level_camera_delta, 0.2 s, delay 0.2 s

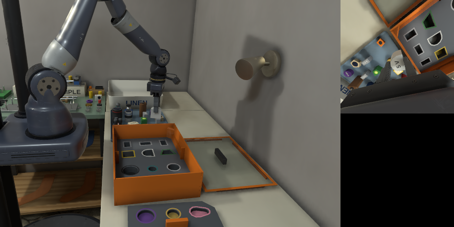R -35 374 1032, 0 100 0, -8 -1 -100, 36. Base. Camera 533, 2 36 93, 100 -7 0

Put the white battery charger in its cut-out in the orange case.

R496497472500465501489 B500500500
